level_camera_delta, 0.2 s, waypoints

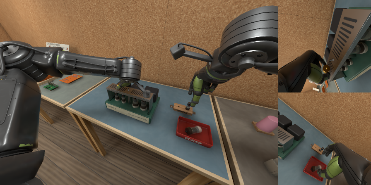R 199 218 262, 0 100 -1, 41 1 91, 53, tips 15 13 124, 24 80 125, 7 81 125, -10 41 66, -21 39 59. L -101 270 426, -65 70 29, -41 0 -91, 14, tips 15 -26 124, 15 -68 125, 7 -43 74, -10 -41 66, -21 -39 60. Camera 447, 0 60 80, 100 0 0

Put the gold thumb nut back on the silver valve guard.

R500500500500500500501t500500500i500500500m500501500r500500500l500500500 L500500500500500500496t500497500i500499500m500500500r500500500l500500500
